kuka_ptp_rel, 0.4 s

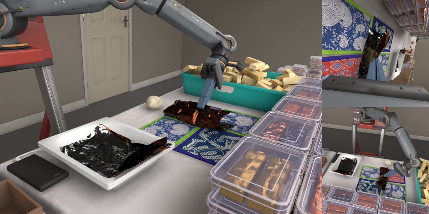R joints -38 71 49 -38 91 47, 700 287 64, 6 -74 -67, 0 -67 74, 2. Torso joints 591. Camera 1018 -476 352, -50 79 -34, 84 55 4

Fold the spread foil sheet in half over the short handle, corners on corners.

PTP_REL {A1 -0.22, A2 3.25, A3 -5.49, A4 0.54, A5 3.12, A6 -4.55}
GRIP(4.3)
